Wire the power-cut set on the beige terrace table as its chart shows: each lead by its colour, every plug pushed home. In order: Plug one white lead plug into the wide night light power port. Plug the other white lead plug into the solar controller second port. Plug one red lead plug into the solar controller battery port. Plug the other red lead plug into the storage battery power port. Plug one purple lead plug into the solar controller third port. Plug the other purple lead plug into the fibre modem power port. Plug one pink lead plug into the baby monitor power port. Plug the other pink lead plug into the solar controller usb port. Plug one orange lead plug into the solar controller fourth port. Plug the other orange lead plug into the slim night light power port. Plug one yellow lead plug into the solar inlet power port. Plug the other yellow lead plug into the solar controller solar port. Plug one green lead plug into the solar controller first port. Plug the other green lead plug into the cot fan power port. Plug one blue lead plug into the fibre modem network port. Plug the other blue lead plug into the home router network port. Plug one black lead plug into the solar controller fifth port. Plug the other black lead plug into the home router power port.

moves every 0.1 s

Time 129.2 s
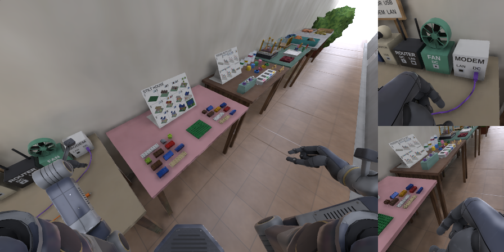C546 R595602311444569545563500578009t515530624i515564626m506544574r490540566l478539559e568632257 L371638321507589545599500485012t516473624i515434625m507457574r490460566l479461559e440634246 E500546

L506500485497518501500
L506501485498518501500
L507501486498518500500
L507501486498519500500
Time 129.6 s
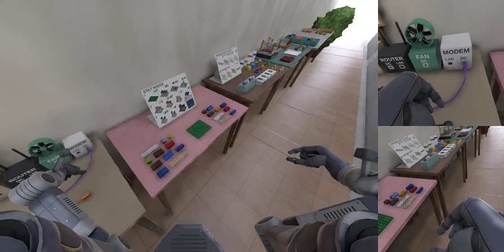C546 R595602311444569545563500578009t515530624i515564626m506544574r490540566l478539559e568632257 L374639315518591538591500458012t516473624i515434625m507457574r490460566l479461559e442635245 E500546

L506502487498519501500
L506503487498518502500
L506503487498518501500
L506503487498518501500
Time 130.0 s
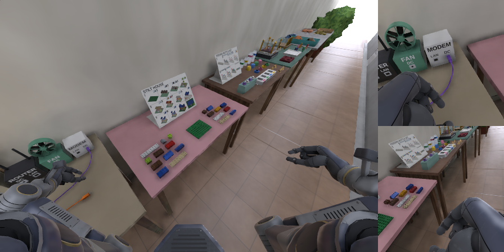C546 R595602311444569545563500578009t515530624i515564626m506544574r490540566l478539559e568632257 L377640309525592530576500435012t516473624i515434625m507457574r490460566l479461559e441635245 E500546

L505503488499518501500
L505505488499518501500
L505505489498518502500
L505505491498516502500e491499498
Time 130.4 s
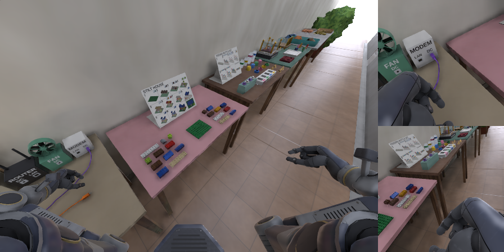C546 R595602311444569545563500578009t515530624i515564626m506544574r490540566l478539559e568632257 L380642304529593520556501417012t516473624i515434625m507457574r490460566l479461559e438634246 E500546

L504505493499513501500
L503506494500510501500
L502506496500507500500
L501505497499504500500
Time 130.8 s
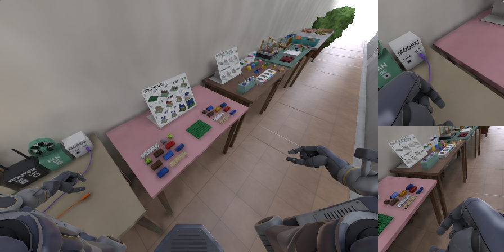C546 R595602311444569545563500578009t515530624i515564626m506544574r490540566l478539559e568632257 L381645302531594516544500410012t516473624i515434625m507457574r490460566l479461559e437634245 E500546

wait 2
L500500500
hold
B498504503
B492515510
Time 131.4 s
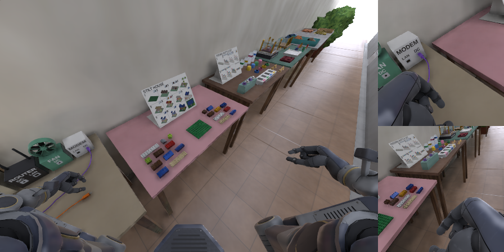C546 R595602311444569545563500578009t515530624i515564626m506544574r490540566l478539559e567632256 L381645302531594515543500410012t516473624i515434625m507457574r490460566l479461559e436634245 E500546

B485527519
B482532523
B485529520
B491517512
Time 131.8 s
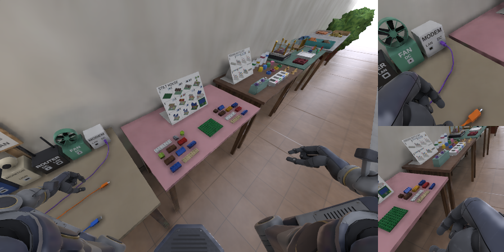C545 R595601312444570545563500578009t515530624i515564626m506544574r490540566l478539559e570632257 L382646302531594515544500410012t516473624i515434625m507457574r490460566l479461559e438634246 E500546

B495510507
L507498502500500501500 B493516511
B487528519
B485533523
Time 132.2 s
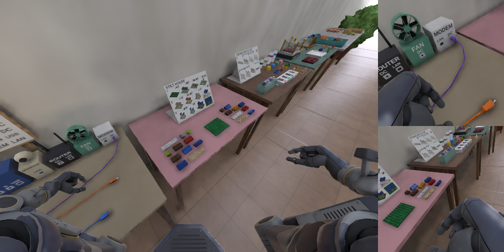C546 R594603311443569545563501578009t515530624i515564626m506544575r490540566l478539559e565632255 L380644301530594515544500410012t516473624i515434625m507457574r490460566l479461559e434634243 E500546

B487528519
B493516510
B496511507
B493519512
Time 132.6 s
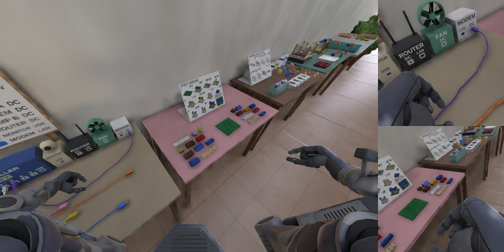C546 R595602311444569545563500578009t515530624i515564626m506544574r490540566l478539559e568632257 L382645302531594515544500410012t516473624i515434625m507457574r490460566l479461559e437634245 E500546

B489530519
B487534521
B490527516
B495514508
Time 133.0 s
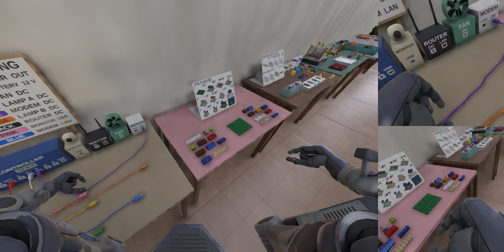C545 R596601311445570545563500578009t515530624i515564626m506544574r490540566l478539559e571632257 L382646302532594515544500410012t516473624i515434625m507457574r490460566l479461559e440634246 E500546

B497512508
B493522515
B490533522
B489534522
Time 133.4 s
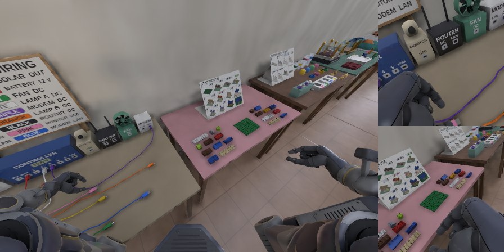C546 R594603311443569545563501578009t515530624i515564626m506544575r490540566l478539559e565632256 L380644301530594515544500410012t516473624i515434625m507457574r490460566l479461559e434634244 E500546

B492525516
hold
hold
L507497502
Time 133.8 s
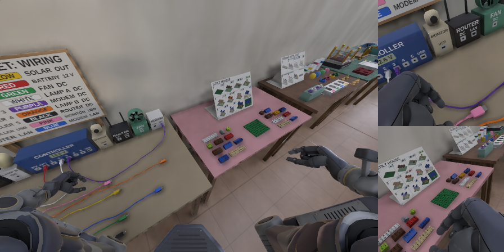C546 R596602311444569545563500578009t515530624i515564626m506544575r490540566l478539559e568632257 L382645302531594515544500410012t516473624i515434625m507457574r490460566l479461559e437634245 E500546

hold
hold
hold
hold
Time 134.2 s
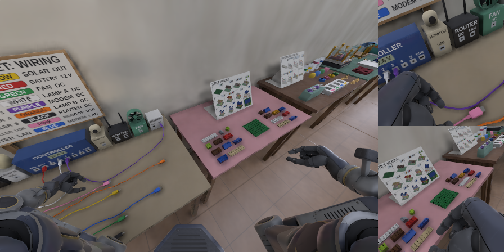C546 R595602311444570545563500578009t515530624i515564626m506544575r490540566l478539559e569632257 L381645302531594515544500410012t516473624i515434625m507457574r490460566l479461559e437634245 E500546

hold
hold
hold
L506505503500499500500t499496500i500504500
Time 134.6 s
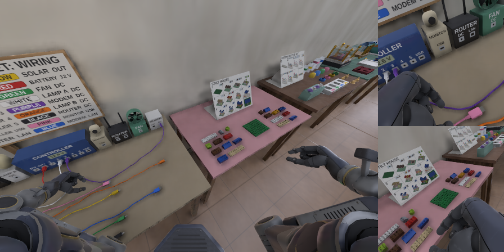C546 R595602311444569545563500578009t515530624i515564626m506544575r490540566l478539559e568632257 L381645302531594515544500410012t516473624i515434625m507457574r490460566l479461559e437634245 E500546

L514509507
L521513510500498500500
L524516512500496500500t501495499i501506499r500500499
L525518513500495500500t500499500i500501500r499500500
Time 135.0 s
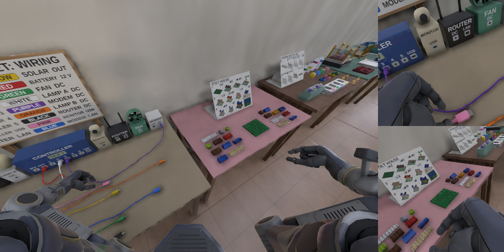C546 R595602311444569545563500578009t515530624i515564626m506544575r490540566l478539559e568632257 L389651306530594516547500412006t515468624i515438625m507457574r490460566l479461559e446635242 E500546

L525518513500495500500t501495499i501506499m500500499r500500499
L522517511t500501501i500498501m499500500r500500501
L517516509
L511515506m500500501
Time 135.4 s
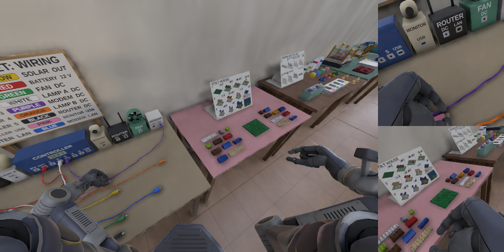C546 R595602311444569545563500578009t515530624i515564626m506544575r490540566l478539559e568632257 L398658311530594517551500414004t515467624i516440625m506457574r490460566l479461559e455634238 E500546

L507514503
L504511501
L502508501
L500505502
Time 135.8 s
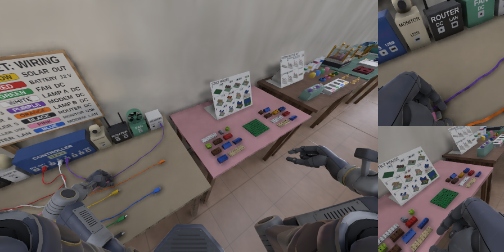C546 R595602311444569545563500578009t515530624i515564626m506544575r490540566l478539559e568632257 L401663312530594517551500414005t515468625i516439626m506456575r490460566l479461559e457634237 E500546

L498502503
L494501501
L491501497
L490501494
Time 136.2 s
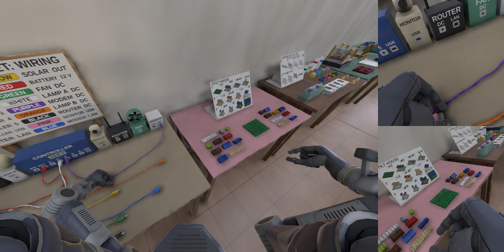C546 R595602311444569545563500578009t515530624i515564626m506544575r490540566l478539559e568632257 L398663313530594517551500414006t516468625i516439626m506456575r490460566l479461559e455634237 E500546

L490501494t498500500
L490501494
L489501493i499499500
L489501493t497500499
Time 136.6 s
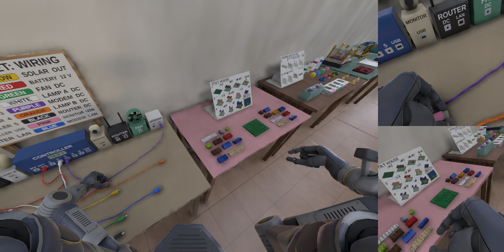C546 R595602311444569545563500578009t515530624i515564626m506544575r490540566l478539559e568632257 L394663310530594517551500414005t516468625i516439626m506456575r490460566l479461559e453634239 E500546

L490501494
L494501496
Lt498501500
hold
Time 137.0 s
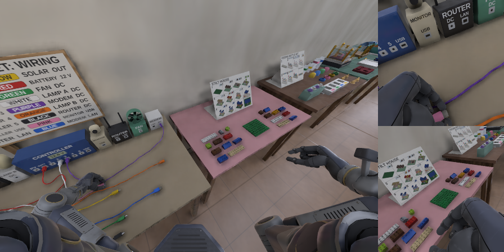C546 R595602311444569545563500578009t515530624i515564626m506544575r490540566l478539559e568632257 L392663309530594517551500414005t514468624i515439626m506456575r490460566l479461559e452635240 E500546

hold
L497491497t499506500i499494499
L495481495t499507500i499493499
L491474493t501504501i500496500
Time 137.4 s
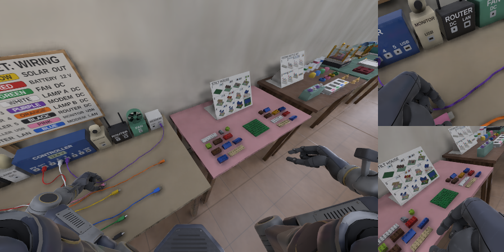C546 R595602311444569545563500578009t515530624i515564626m506544575r490540566l478539559e568632257 L391658308529594517551500414013t513473624i515433625m507456575r490460566l479461559e451635240 E500546

L488473490
L486477488
L487482489t501499500i500501500
L489487491
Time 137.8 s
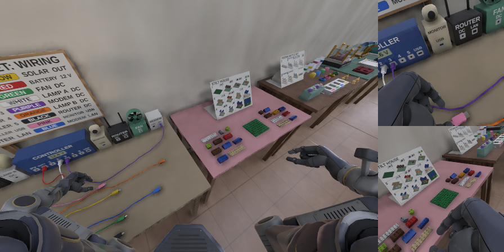C546 R595602311444569545563500578009t515530624i515564626m506544575r490540566l478539559e568632257 L385649303529594517551500414013t515473625i515433625m507457575r490460566l479461559e445635243 E500546

L492490493
L496494495
hold
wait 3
L499500500
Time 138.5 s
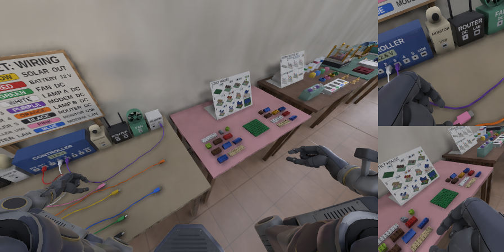C546 R595602311444569545563500578009t515530624i515564626m506544575r490540566l478539559e568632257 L383647302530594517551500414012t515472625i515433625m507457575r490460566l479461559e442635244 E500546

L499501501
hold
hold
hold
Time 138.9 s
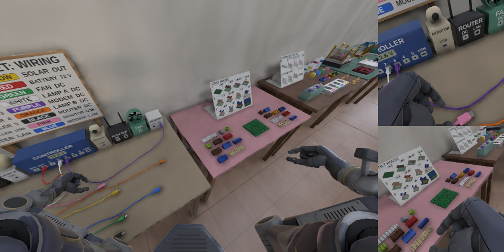C546 R595602311444569545563500578009t515530624i515564626m506544575r490540566l478539559e568632257 L383647302530594517551500414012t515472625i515433625m507457575r490460566l479461559e442635244 E500546

L487496496500497500500
L474492493500494500500
L469491492500492500500
L471492493500491500500
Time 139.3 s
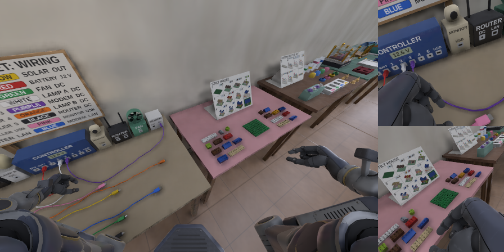C546 R595602311444569545563500578009t515530624i515564626m506544575r490540566l478539559e568632257 L373644300528594520558500419012t515472625i515433625m507457575r490460566l479461559e436634246 E500546

L477498494500492500500
L485505495500494500500
L493506497
hold
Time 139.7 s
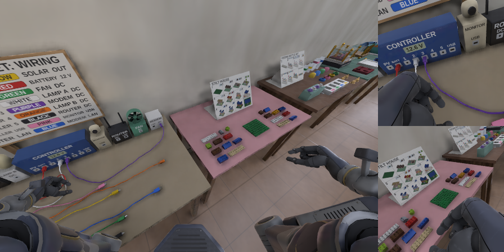C546 R595602311444569545563500578009t515530624i515564626m506544575r490540566l478539559e568632257 L367645298527594522564499423012t515472625i515433625m507457575r490460566l479461559e433633247 E500546

hold
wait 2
B500499500
B499491500
B497477499
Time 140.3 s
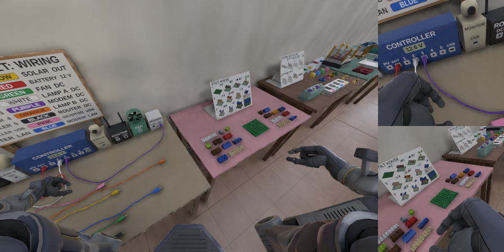C546 R595602311444570545563500578009t515530624i515564626m506544575r490540566l478539559e569632256 L367646298527594522564499423012t515472625i515433625m507457575r490460566l479461559e434633247 E500546

B496468498
B497469498
B498481499
hold
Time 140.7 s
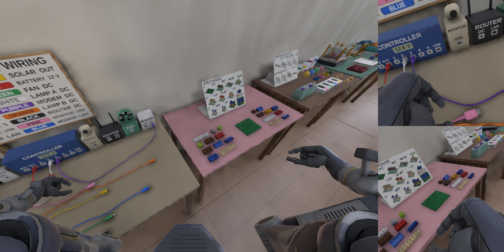C546 R594603311443569545563501578009t515530624i515564626m506544575r490540566l478539559e565632257 L366644299526594522564500423012t515472625i515433625m507457575r490460566l479461559e430633247 E500546

hold
hold
hold
hold
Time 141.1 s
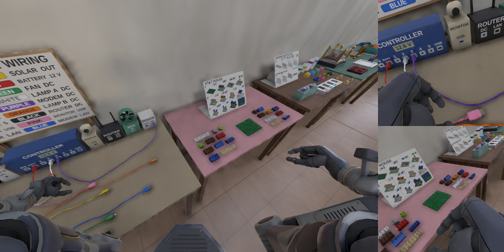C546 R595602311444570545563500578009t515530624i515564626m506544575r490540566l478539559e568632256 L367646298527594522564499423012t515472625i515433625m507457575r490460566l479461559e433633247 E500546

hold
hold
L500501500t500499500
L506504504t500497499i500502499
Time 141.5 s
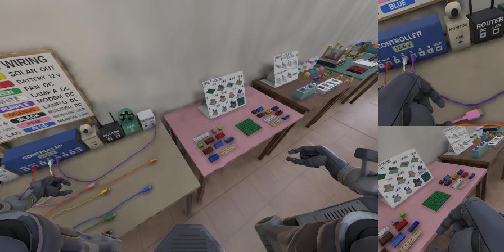C546 R595602311444569545563500578009t515530624i515564626m506544575r490540566l478539559e568632257 L367645299527594522564500423012t515472625i515433625m507457575r490460566l479461559e433633247 E500546

L512509509t501489497i501510497m500500498r500500498l500500499
L517514513500501500500t500498500i500501500m499500500r500500499l500500501
L520516516500502500500t501491498i501508498m500500498r500500498l500500499
L521517517500502500500t501485495i502515495m500500497r500500497l501500498
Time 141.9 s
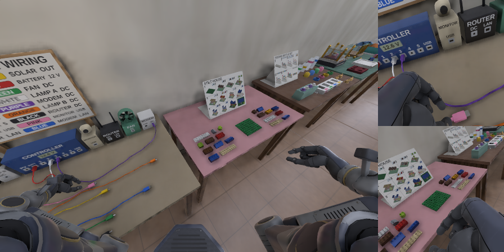C546 R595602311444569545563500578009t515530624i515564626m506544575r490540566l478539559e568632257 L374651304527594521563499422004t515466623i516438624m506457574r490460565l478461559e439634245 E500546

L521518517t500502501i500498501m500500501r500500501l501500500
L518518515501501500500t500497499i500502500m499500500r499500500l501500500
L514517511t499509503i499492503m500500503r500500503l500500502
L510515507m500500501r500500501
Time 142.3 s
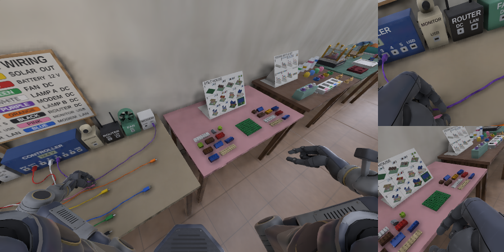C546 R595602311444569545563500578009t515530624i515564626m506544575r490540566l478539559e568632257 L382659311528594521562500421000t516462622i516443624m506457573r490460565l479461559e446635243 E500546

L506513504i499495502
L503510502
L501508501
L499504502
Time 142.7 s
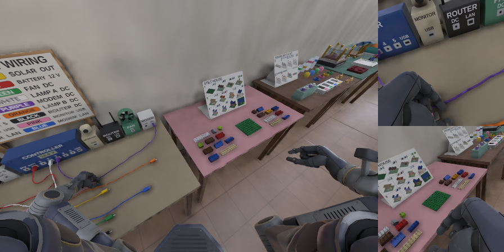C546 R595602311444569545563500578009t515530624i515564626m506544575r490540566l478539559e568632257 L383663312527594521562500421005t515468624i515438626m506457574r490460566l479461560e448635242 E500546

L497501503
L494502500
L491501495
L489501492
